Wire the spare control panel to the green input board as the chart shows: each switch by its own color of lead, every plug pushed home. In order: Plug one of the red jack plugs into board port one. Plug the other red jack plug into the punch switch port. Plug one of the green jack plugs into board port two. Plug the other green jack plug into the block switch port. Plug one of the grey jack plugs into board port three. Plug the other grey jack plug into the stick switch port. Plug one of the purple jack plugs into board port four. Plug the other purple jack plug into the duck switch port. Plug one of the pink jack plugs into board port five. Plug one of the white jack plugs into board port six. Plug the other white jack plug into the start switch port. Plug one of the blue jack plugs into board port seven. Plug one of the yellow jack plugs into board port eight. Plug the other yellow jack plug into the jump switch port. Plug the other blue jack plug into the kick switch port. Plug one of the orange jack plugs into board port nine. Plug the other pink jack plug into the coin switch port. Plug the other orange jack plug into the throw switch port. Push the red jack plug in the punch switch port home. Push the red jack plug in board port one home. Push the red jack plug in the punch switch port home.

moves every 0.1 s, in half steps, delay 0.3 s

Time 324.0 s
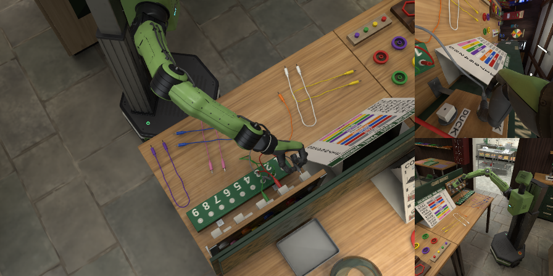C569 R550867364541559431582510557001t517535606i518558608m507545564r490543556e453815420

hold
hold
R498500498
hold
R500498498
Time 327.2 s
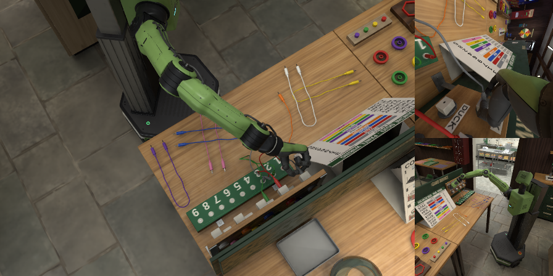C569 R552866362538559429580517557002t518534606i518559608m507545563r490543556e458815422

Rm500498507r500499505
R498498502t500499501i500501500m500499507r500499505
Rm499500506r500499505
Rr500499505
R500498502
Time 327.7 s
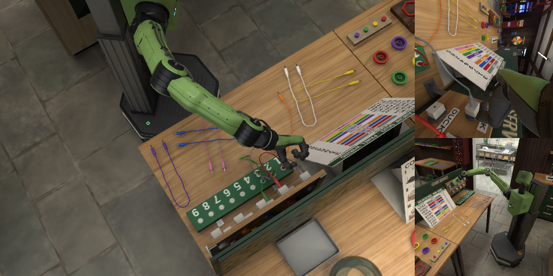C569 R550858367545560434577511563007t517531606i518563608m507543567r490542560e452812421

Rm500500501
R502496500
R500490500e500490500
R500482502e500482500
R500476502m500501501e500474500
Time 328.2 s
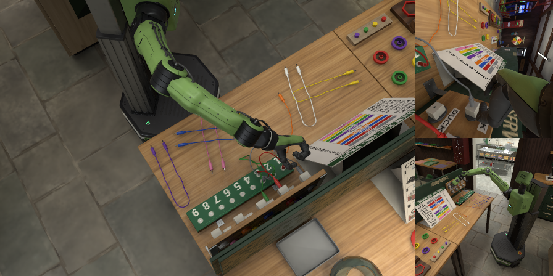C569 R550858367545561435577511563008t517530607i518564608m506543573r490541566e452812421

R500470500e500470500
R500464500e500464500
R500458500e500460500
R500452502e500456502
R500448502e500454502
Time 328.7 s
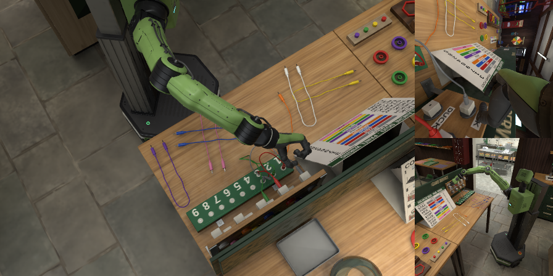C569 R550853367545561434577511563009t517530607i518564608m506544574r490541566e452807421

R500450500e500456500
R498458500e500458500
R498458500e500458500
R500458500e500456500
R500454502e502456502
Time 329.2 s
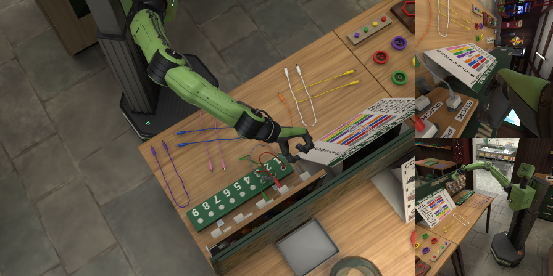C569 R550839367545561435577511563009t517530607i518564608m506544574r490541566e452793421

R500454502e500456502
R500456502e500458500
R500456500e500458500
R500458500e500458500
R500456500e500458500
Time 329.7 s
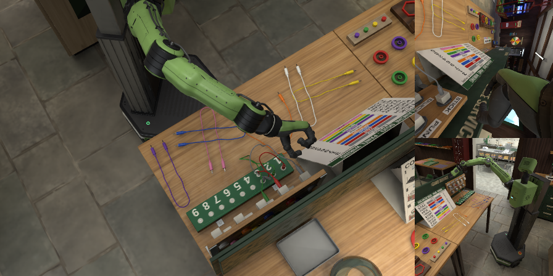C569 R550829367545561435577511563009t517530607i518564608m506544574r490541566e452784421

R500458502e500458500
R500460502e500458500
R498456500e500458500
R498458500e500458500
R500454500e500456500
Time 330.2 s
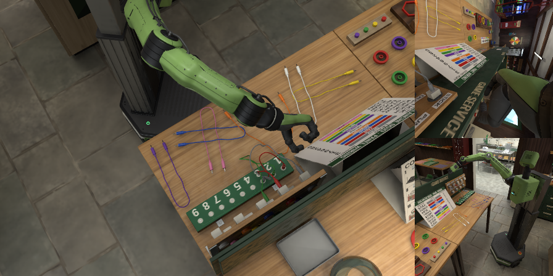C569 R550817367545561435577511563009t517530607i518564608m506544574r490541566e452772421

R500456502e500456500
R500454502e500456500
R500454502e500456500
R500456500e500456500
R500456500e500456500
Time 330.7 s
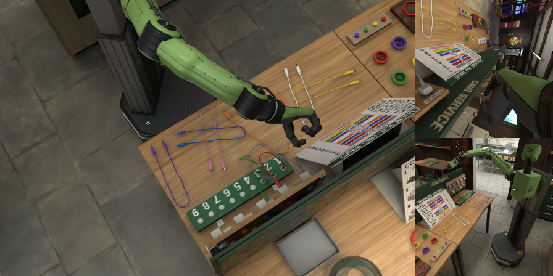C569 R550805367545561435577511563009t517530607i518564608m506544574r490541566e452758421

R500456500e500458500
R500456502e500458500
R500456502e500458500
R500456500e500458500
R498458500e500458500
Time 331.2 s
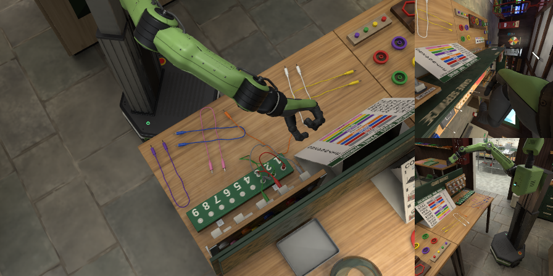C569 R550793366545561435577511563009t517530607i518564608m506544574r490541566e452746421

R500458502e500456500
R500456502e500456500
R500454502e500456500
R500456500e500456500
R500456500e500456500
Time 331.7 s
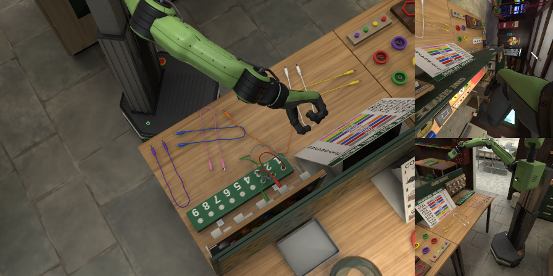C569 R550782367545561435577511563009t517530607i518564608m506544574r490541566e452737421

R500456500e500456500
R498458500e500458500
R498464502e500460498
R500472502e500466498
R500480502e500476500
